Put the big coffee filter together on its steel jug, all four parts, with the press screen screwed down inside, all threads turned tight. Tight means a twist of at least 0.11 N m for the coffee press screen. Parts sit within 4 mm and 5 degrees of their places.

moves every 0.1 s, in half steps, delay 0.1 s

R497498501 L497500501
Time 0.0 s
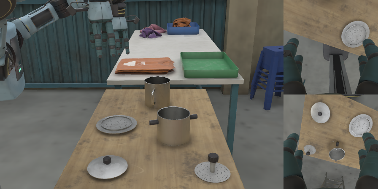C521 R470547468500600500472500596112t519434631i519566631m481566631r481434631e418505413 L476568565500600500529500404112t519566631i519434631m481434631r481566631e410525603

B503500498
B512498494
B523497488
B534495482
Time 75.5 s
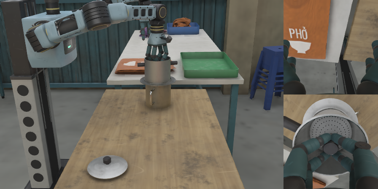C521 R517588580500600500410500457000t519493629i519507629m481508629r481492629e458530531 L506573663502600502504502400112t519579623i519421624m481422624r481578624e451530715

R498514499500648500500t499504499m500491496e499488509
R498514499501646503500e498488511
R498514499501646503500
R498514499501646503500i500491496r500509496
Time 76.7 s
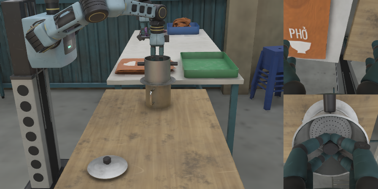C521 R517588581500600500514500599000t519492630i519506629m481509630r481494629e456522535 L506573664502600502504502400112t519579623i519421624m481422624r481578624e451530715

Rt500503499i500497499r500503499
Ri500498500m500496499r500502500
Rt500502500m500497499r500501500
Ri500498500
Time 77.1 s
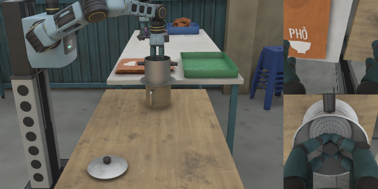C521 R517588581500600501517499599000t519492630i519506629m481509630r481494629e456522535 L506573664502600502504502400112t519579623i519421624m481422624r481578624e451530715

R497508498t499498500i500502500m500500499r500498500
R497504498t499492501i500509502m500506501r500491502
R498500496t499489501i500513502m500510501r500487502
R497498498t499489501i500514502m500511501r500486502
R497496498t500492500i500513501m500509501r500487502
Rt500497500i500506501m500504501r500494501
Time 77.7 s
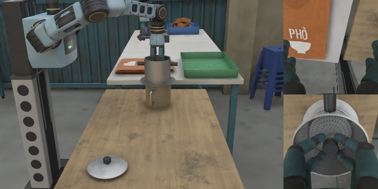C521 R517589581500600500517500599018t518482631i519516631m481516631r481484630e456522535 L506573663502600502504502400112t519579623i519421624m481422624r481578624e451530715

Ri500501500m500501500r500499500
Rt500501500r500501500
hold
hold
R498494499t500491500i500508500m500509500r500492500
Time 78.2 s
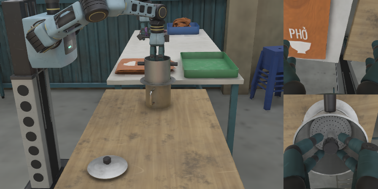C521 R517588581500600500517500599025t519480631i519521631m481520631r481479631e456522535 L506573663502600502504502400112t519579623i519421624m481422624r481578624e451530715

R498486499
R497474498t500493500
R496462495r500496500
R492452483
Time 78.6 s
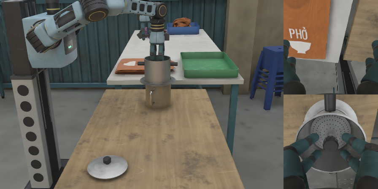C521 R517585580500600500517500599041t519471631i519528631m481528631r481472631e455521535 L506573663502600502504502400112t519579623i519421624m481422624r481578624e451530715

R487446468
R478450441
R470460417e463478443
R463478391e453484425
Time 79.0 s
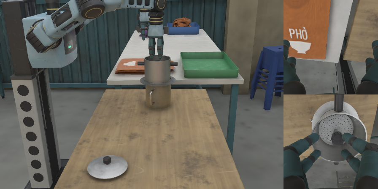C521 R514577573500600500517500599041t519471631i519529631m481529631r481471631e451517529 L506573664502600502504502400112t519579623i519421624m481422624r481578624e451530715

R458494376
R455508369e446516402
R455518367e445532401
R455524367e443542404
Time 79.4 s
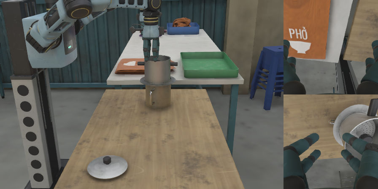C521 R508577553500600501517499599041t519471631i519529631m481529631r481471631e442518513 L506573663502600502504502400112t519579623i519421624m481422624r481578624e451530715

R455528367e442554408
R453532366
R455534367e437560424
R455538367e436564433
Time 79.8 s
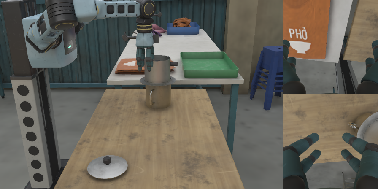C521 R502581534500600501517499599041t519471631i519529631m481529631r481471631e434524502 L506573663502600502504502400112t519579623i519421624m481422624r481578624e451530715

R454538368
R454542368
R455542369
R455544369
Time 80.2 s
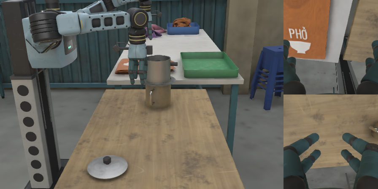C521 R494588510500600501517499599041t519471631i519529631m481529631r481471631e420536489 L506573663502600502504502400112t519579623i519421624m481422624r481578624e451530715

R455546369
R455548369
R456550372
R456552372
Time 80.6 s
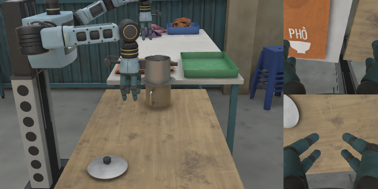C521 R488595489500600502517498599041t519471631i519529631m481529631r481471631e411544485 L506573663502600502504502400112t519579623i519421624m481422624r481578624e451530715

R455554374
R456558375
R457562378
R459566382
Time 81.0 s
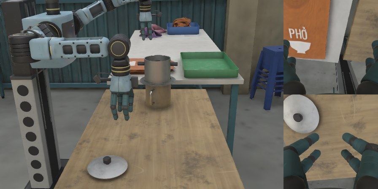C521 R482603472500600502517498599041t519471631i519529631m481529631r481471631e407548484 L506573663502600502504502400112t519579623i519421624m481422624r481578624e451530715

R461568390
R468566406
R474560426496500500500
R480548449
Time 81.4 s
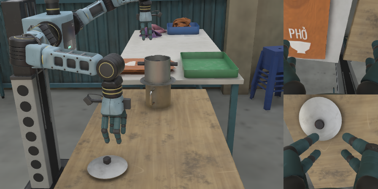C521 R476616454500600502517498599041t519471631i519529631m481529631r481471631e406551484 L506573663502600502504502400112t519579623i519421624m481422624r481578624e451530715

R487534468
R494520484
hold
hold
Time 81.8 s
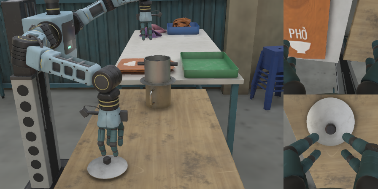C521 R475620449500600500517500599041t519471631i519529631m481529631r481471631e408551484 L506573663502600502504502400112t519579623i519421624m481422624r481578624e451530715

R497498501
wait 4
R498496506
hold
hold
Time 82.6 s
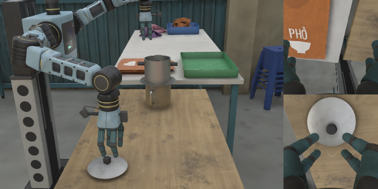C521 R475620449500600500517500599041t519471631i519529631m481529631r481471631e407551484 L506573663502600502504502400112t519579623i519421624m481422624r481578624e451530715

hold
hold
R499504502
R499510502
R498522503
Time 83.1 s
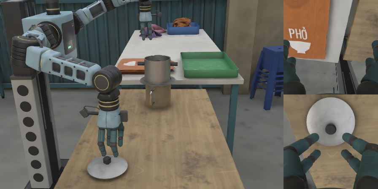C521 R475621450500600500517500599041t519471631i519529631m481529631r481471631e407551484 L506573663502600502504502400112t519579623i519421624m481422624r481578624e451530715

R498532503
R498540503
R498542503
R497536501
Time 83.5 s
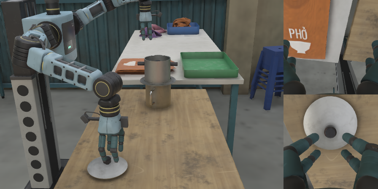C521 R475627450500600500517500599041t519471631i519529631m481529631r481471631e409552484 L506573663502600502504502400112t519579623i519421624m481422624r481578624e451530715

R497528501
R499518502
R499512502
hold
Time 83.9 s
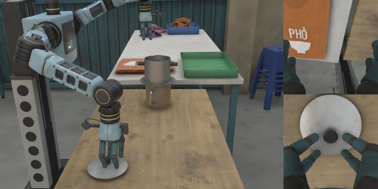C521 R475631450500600500517500599041t519471631i519529631m481529631r481471631e410553484 L506573663502600502504502400112t519579623i519421624m481422624r481578624e451530715

hold
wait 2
Rt500512500i500488500m500488500r500512500
hold
Rt500512500i500488500m500488500r500512500
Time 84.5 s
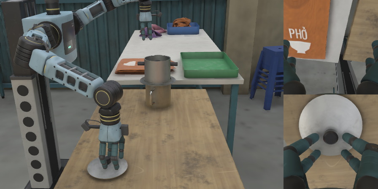C521 R475632450500600500517500599038t519473631i519527631m481528631r481473631e410553484 L506573663502600502504502400112t519579623i519421624m481422624r481578624e451530715

Rt500504499i500495499m500495499r500505499
Rt500513494i500480491m500481492r500519492
Rt500523488i500465480m500469482r500532481
Rt500528485i500459473m500465476r500536476
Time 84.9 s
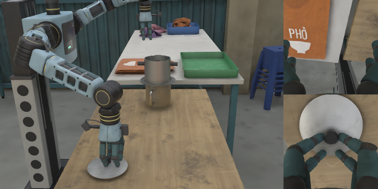C521 R475632450500600500517500599020t518483631i519519631m481510628r481490628e410553484 L506573663502600502504502400112t519579623i519421624m481422624r481578624e451530715

Rm500475482r500525482
R498492503t500528485i500458472m500474481r500526481
R498486506m500474482
R503472514
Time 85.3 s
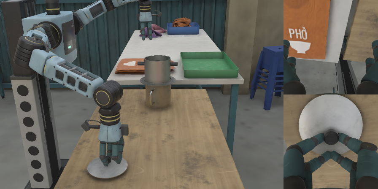C521 R475632450500600500517500599019t518484630i519518631m481505626r481495626e410553484 L506573663502600502504502400112t519579623i519421624m481422624r481578624e451530715

R506458528
R515440547500498500500
R521424571
R530414590500496500500
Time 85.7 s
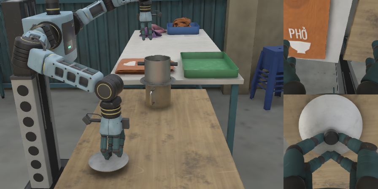C521 R476625454500600500517500599019t518484630i519518631m481505626r481495626e407552484 L506573663502600502504502400112t519579623i519421624m481422624r481578624e451530715

R535412605
R539416613
R541418618502498501500
R541420621502496501500
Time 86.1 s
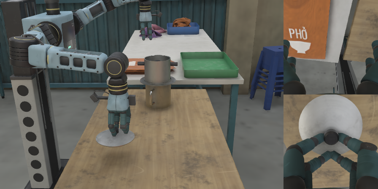C521 R481613468500600499515500599019t518484630i519518631m481505626r481495626e406551484 L506573663502600502504502400112t519579623i519421624m481422624r481578624e451530715

R542422624
R541424626
R542426627502496501500
R542428627
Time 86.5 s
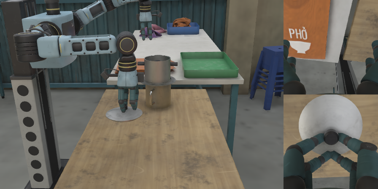C521 R489599490500600499514501599019t518484630i519518631m481505626r481495626e413546486 L506573663502600502504502400112t519579623i519421624m481422624r481578624e451530715

R543430630
R543432630
R543432630500496500500e571450541
R543434630
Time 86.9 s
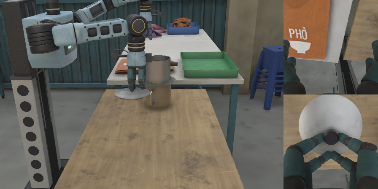C521 R496589507500600500512501599019t518484630i519518631m481505626r481495626e421541489 L506573663502600502504502400112t519579623i519421624m481422624r481578624e451530715

R543434630
R543436630503496499500
R543438630
R543440630
